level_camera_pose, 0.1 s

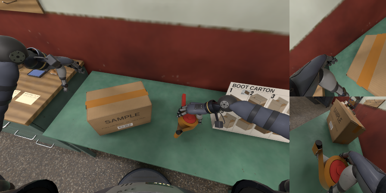R 253 608 310, 0 100 -1, -92 0 39, 96, tips 15 -15 122, 22 109 123, 4 104 126, -12 100 122, -28 100 105. L -314 360 377, 0 100 0, -24 0 -97, 96, tips 15 12 123, 21 -105 124, 4 -106 125, -13 -107 122, -28 -105 102. Base. Head 0 52. Camera 1463, 0 79 62, 100 0 0
R563652327500600499408500539096t500500500i500500500m500500500r500500500l500500500 L421590344500600500476500403096t500500500i500500500m500500500r500500500l500500500 B500500500 E500500

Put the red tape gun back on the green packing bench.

R562651335500600500418500558092t498531504i499478506m500487501r500495500l500501500 Lt500499500 E500499
